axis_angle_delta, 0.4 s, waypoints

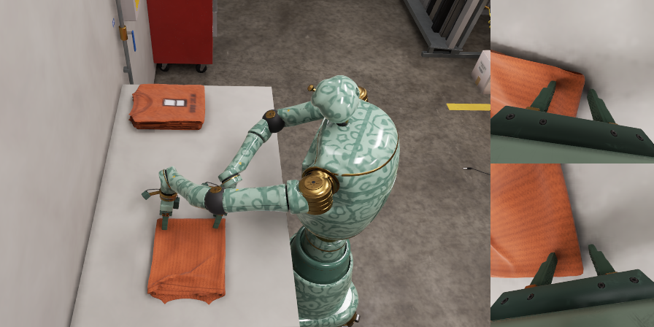R 417 206 27, 12 33 -94, 40 -88 -26, 60. L 594 296 26, 1 29 -96, 41 -87 -26, 60. Base. Camera -40 1172 1563, 23 -63 -75, -92 -39 5

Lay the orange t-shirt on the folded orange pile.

right position: 0.0 0.0 -0.7
left position: 0.0 0.0 -0.6; gripper: 6.3
base: 0.0 0.0 0.0
